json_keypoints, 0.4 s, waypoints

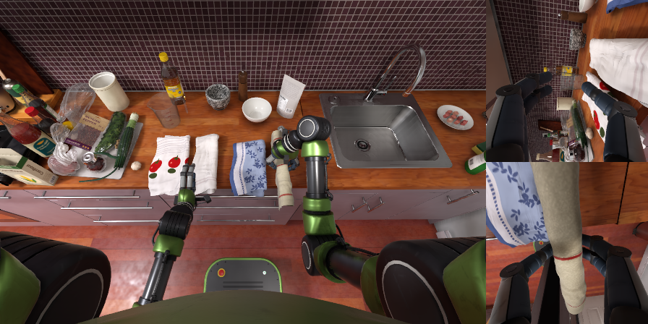R 483 -149 1033, 2 -7 -100, 0 -100 7, 33, tips 0 -26 145, 12 23 147, -12 25 147. L 460 193 1032, 100 0 -8, -8 0 -100, 45, tips 0 32 145, 12 -30 147, -12 -30 147. Base. Head 0 60. Camera 99 -1 1736, 50 0 -87, 0 -100 0
{"right": {"points": [481.1, -140.2, 1152.5, 482.9, -122.1, 1030.9, 483.0, -175.2, 1034.7], "thumb": [0.0, -26.4, 145.0], "index": [11.5, 23.5, 147.3], "middle": [-11.5, 24.6, 146.7]}, "left": {"points": [340.5, 192.7, 1041.6, 457.4, 192.7, 999.7, 462.7, 192.8, 1064.0], "thumb": [0.0, 31.5, 145.5], "index": [11.5, -30.2, 147.0], "middle": [-11.5, -30.1, 146.9]}, "base": [0.0, 0.0, 0.000], "head": [-0.001, 1.049]}

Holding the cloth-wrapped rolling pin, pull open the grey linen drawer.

{"right": {"points": [481.2, -139.9, 1153.0, 483.1, -129.2, 1031.9, 483.2, -167.4, 1034.6], "thumb": [0.0, -3.6, 136.6], "index": [11.5, 4.6, 141.0], "middle": [-11.5, 6.8, 141.2]}, "left": {"points": [341.0, 193.4, 1041.4, 458.0, 193.4, 999.6, 463.2, 193.4, 1063.7], "thumb": [0.0, 31.6, 145.4], "index": [11.5, -30.3, 146.9], "middle": [-11.5, -30.2, 146.9]}, "base": [-12.5, 9.7, 0.000], "head": [0.001, 1.049]}
